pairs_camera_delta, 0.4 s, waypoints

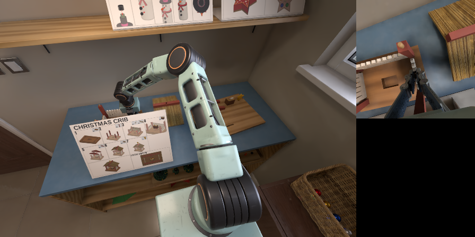R -265 -10 900, -6 40 91, 99 -11 12, 7. Base. Head -14 51. Camera 766, 0 -63 -78

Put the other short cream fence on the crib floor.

position x=+0 y=+1 z=+1 rotation rx=+0.1 ry=+0.0 rz=+0.0 grip=+13 | base forward=+0 left=+0 turn_left=+0.0 | head pan=+0.1 tilt=-0.2
